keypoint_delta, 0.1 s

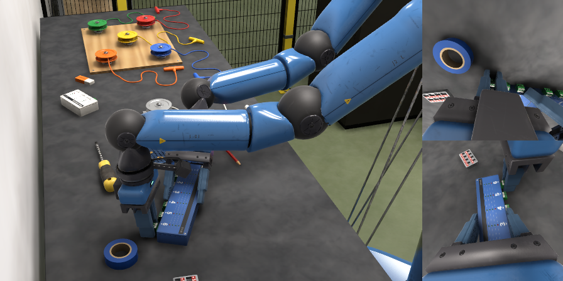R -56 687 844, -12 71 -70, -98 0 17, 60. L -122 700 766, 11 99 -3, 18 0 98, 15. Base. Camera 1565, 0 54 84, 100 0 0

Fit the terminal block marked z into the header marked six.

R497502501480500500501498503 L505503499502499485508499514 B500500500
